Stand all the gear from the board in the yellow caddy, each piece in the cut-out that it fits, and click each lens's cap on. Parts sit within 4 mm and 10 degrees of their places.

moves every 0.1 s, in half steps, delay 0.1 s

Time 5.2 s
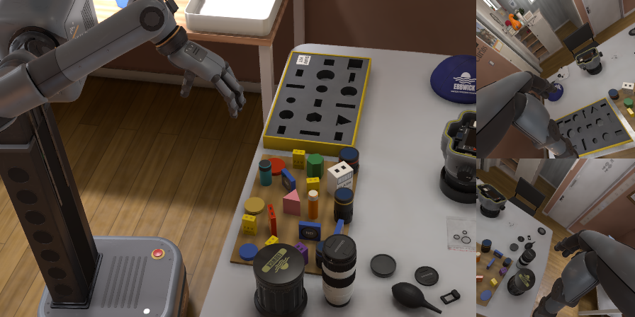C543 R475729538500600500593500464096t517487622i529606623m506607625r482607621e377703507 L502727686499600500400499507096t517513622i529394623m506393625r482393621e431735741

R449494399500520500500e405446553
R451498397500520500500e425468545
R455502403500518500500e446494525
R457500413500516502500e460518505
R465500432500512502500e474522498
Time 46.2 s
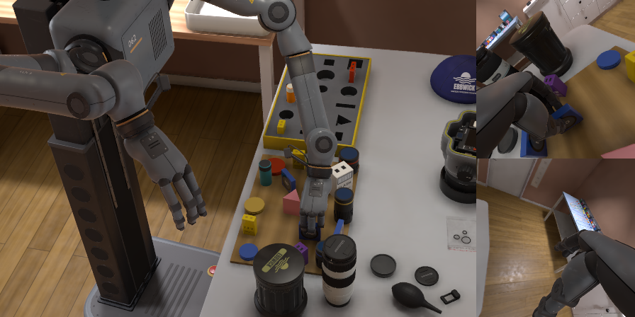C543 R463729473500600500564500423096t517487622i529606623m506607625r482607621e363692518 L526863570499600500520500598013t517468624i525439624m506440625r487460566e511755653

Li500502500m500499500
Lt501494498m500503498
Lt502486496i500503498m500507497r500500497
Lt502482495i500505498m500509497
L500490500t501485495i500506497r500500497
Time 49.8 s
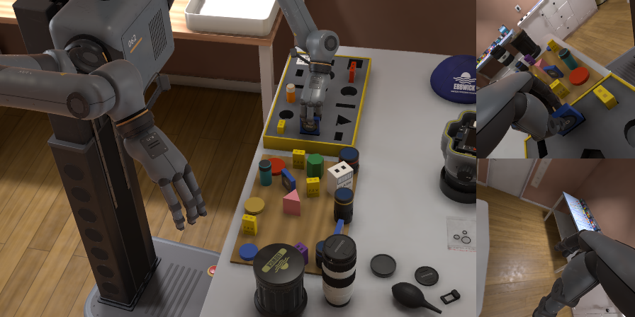C543 R463729473500600500564500423096t517487622i529606623m506607625r482607621e363692518 L532854665499600496529504596010t517466623i525440624m506441624r486457556e497737715

L500530500500500500500
L499518498
hold
L500500500
hold
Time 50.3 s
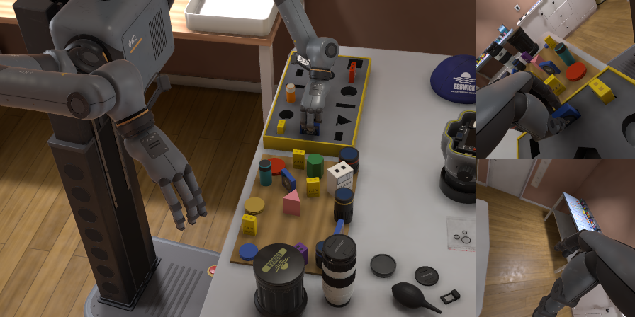C543 R463729473500600500564500423096t517487622i529606623m506607625r482607621e363692518 L532859664499600496529504596010t517466623i525440624m506441624r486457556e498742714

L500502500t500490497i500505498m500506497
L500512500t500497499i500502499m500502499
L500520500t500501500i500499500m500499500
L500516500t500501500i500498500m500499500
Lt500501500i500498500m500498500
Lt500502500i500497500m500498500
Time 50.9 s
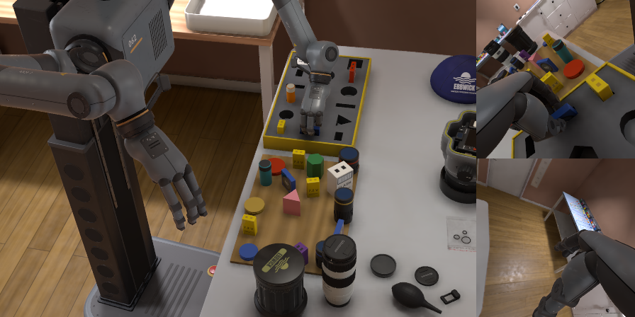C543 R463729473500600500564500423096t517487622i529606623m506607625r482607621e363692518 L532862664499600496529504596013t517468623i525438624m506440625r486457556e498745712

Lt500506500i501494500m500493500r500501502
L500496500t500509500i501492500m500490500r500501505
L500490500r500503506
L500478500r500502506
L496466495i500498500r500501505
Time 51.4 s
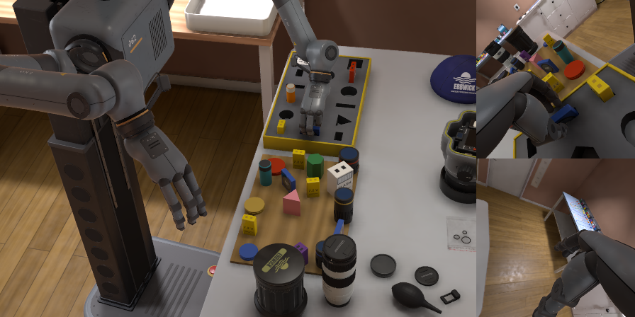C543 R463729473500600500564500423096t517487622i529606623m506607625r482607621e363692518 L532861664499600496529504596031t517477623i526430624m506429625r487460562e498744713

L489458476502498501500r500500504e504462505
L482460451504498501500e508460498
L474474426504494501500
L468490413504492501500
L469502417502492501500
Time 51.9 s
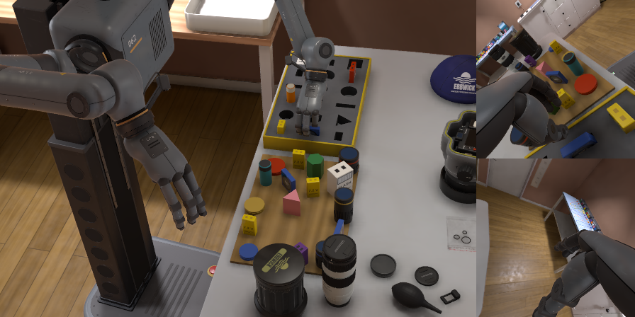C543 R462729473500600500564500423096t517487622i529606623m506607625r482607621e363692518 L527852652499600499526501597033t517478623i526429624m506429625r487460566e499736713

L474506428502494499500
L482512451502496499500
L490514470
L494512487
hold
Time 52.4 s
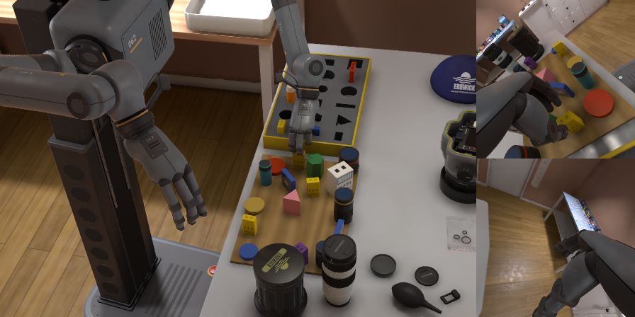C543 R462729473500600500564500423096t517487622i529606623m506607625r482607621e363692518 L522855638499600501522499598033t517478623i526429624m506429625r487460566e503738708

L500500500
hold
L500500500
L500508500500502500500
L500518500500504500500
L500528500
